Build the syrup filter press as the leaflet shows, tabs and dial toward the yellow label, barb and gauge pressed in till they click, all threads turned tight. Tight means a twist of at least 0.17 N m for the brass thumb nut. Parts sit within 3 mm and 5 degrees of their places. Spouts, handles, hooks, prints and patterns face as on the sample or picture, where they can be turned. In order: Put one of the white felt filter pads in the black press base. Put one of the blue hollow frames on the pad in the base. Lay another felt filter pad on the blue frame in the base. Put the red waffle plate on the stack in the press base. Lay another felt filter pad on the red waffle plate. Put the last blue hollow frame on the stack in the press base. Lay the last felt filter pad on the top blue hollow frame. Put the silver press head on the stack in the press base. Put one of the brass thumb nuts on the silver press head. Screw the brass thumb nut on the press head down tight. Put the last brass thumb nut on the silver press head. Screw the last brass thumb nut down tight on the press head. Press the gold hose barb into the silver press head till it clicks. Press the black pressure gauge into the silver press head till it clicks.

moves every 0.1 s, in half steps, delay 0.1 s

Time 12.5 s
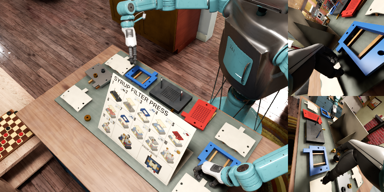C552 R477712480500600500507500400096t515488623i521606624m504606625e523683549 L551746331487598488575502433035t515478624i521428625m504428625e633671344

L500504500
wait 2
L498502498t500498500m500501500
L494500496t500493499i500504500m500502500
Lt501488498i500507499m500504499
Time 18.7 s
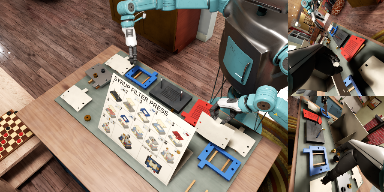C552 R477712480500600500507500400096t515488623i521606624m504606625e523683549 L567715384484597481575500434017t516468624i521436625m504436625e651699348

L426488591494500506500t500493498i499505499m500503499e357530525
L424488601492500510500t500492498
L424494607487500514500t501491497i500506498m501504498
L424496609481502517500t501489497i500507498
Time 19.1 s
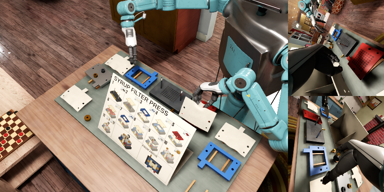C552 R477712480500600500507500400096t515488623i521606624m504606625e523683548 L551713404479595476575499434018t516468624i520436626m504436625e622706353

L428502611475502523500
L434508612473500527500i500507498
L442514602471500529500
L449520590473502527500
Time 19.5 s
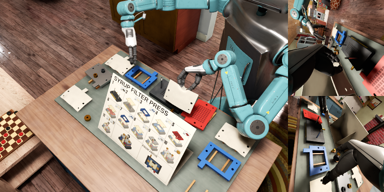C552 R477712480500600500507500400096t515488623i521606624m504606625e523683548 L536713426465584459575499434017t516468624i521436625m505436625e595708369

L459526573477502521500
L468526557483502515500
L479522537490500510500
L489514522494500506500t500491497i500506498
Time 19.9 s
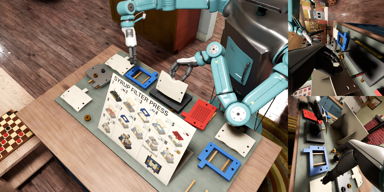C552 R477712480500600500507500400096t515488623i521606624m504606625e523683548 L528717440454571448575500434017t516468624i521436625m505436625e584709383

L496508510t500493498i500504499m500503499
hold
L498502500
hold
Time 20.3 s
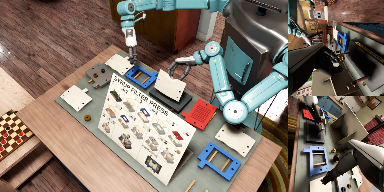C552 R477712480500600500507500400096t515488623i521606624m504606625e523683548 L526718442453570446575500434018t516468624i521436625m505436625e583709386

hold
hold
hold
L504500504500504502500
L508500506500506502500
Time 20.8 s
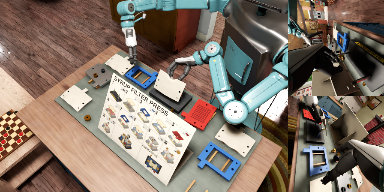C552 R477712480500600500507500400096t515488623i521606624m504606625e523683549 L526718442453570446575500434018t516468624i521436625m505436625e583710386

L512504512
L515510519
L519514523
L519516521
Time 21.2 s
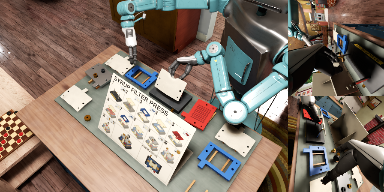C552 R477712480500600500507500400096t515488623i521606624m504606625e523683549 L528719444451569447573500432018t516468624i521436625m505436625e583711387

L517518519
L515520519
L513520515
L510520510
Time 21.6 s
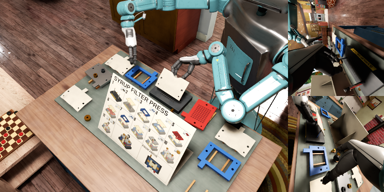C552 R477712480500600500507500400096t515488623i521606624m504606625e523683548 L532723448451569447573500432018t516468624i521436625m505436625e583713390

L506518508
L502518508
L502512502
L504506496
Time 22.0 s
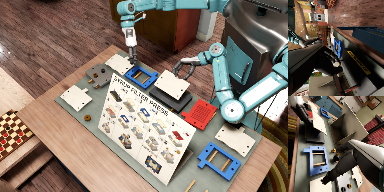C552 R477712480500600500507500400096t515488623i521606624m504606625e523683548 L533727450451569447573500432018t516468624i521436625m505436625e584715391

L500504498
L496504502
L498504500
L502504496
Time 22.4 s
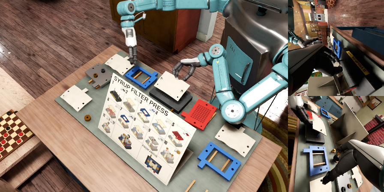C552 R477712480500600500507500400096t515488623i521606624m504606625e523683548 L533728450451569447573500432018t516468624i521436625m505436625e585716391

L502506496
L500508500
L498510502
L498512500
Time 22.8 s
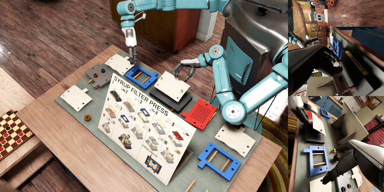C552 R477712480500600500507500400096t515488623i521606624m504606625e523683549 L534729450451569447573500432018t516468624i521436625m505436625e585716390

L500508500
hold
hold
hold
